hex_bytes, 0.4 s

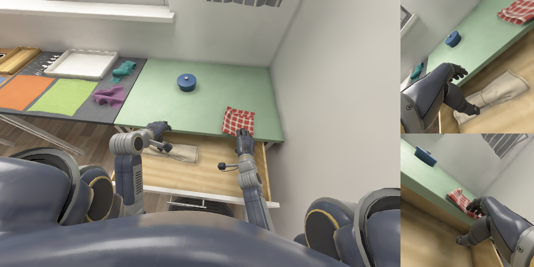R 189 607 304, 7 82 57, 10 -57 81, 75, tips 15 3 125, 21 93 125, 4 94 125, -13 92 122, -28 93 108. L -162 543 284, 2 100 7, -23 7 -97, 89, tips 15 5 124, 21 -99 125, 4 -99 125, -12 -100 121, -27 -97 106. Base. Head 7 60. Camera 1397, 0 87 50, 100 0 0

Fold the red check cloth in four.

7EF7AD7F07017EF7F44227FF8108008007D47F98017E28008057D68017FF7D68128047FC801800800800123800800800800800800800800800800800800800800800800800800800800
